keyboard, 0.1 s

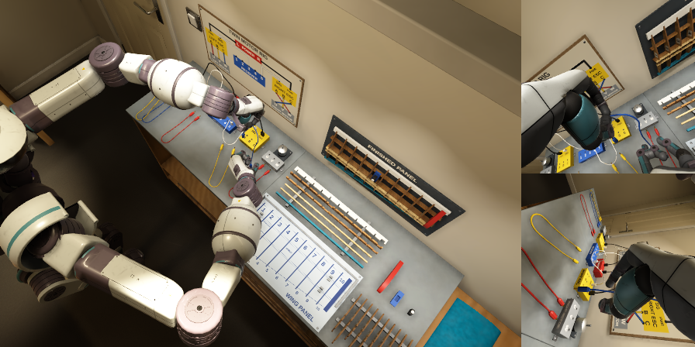R -48 1263 658, 44 67 60, -72 -14 68, 14, tips 21 34 153, 23 83 155, 8 54 93. L -42 1093 723, -1 100 0, -70 -1 -72, 0, tips 24 -50 134, 28 -65 135, 9 -56 79. Base. Camera 1421, -1 90 43, 100 1 0

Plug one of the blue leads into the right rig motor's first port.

R> a2 f2 w5 x1
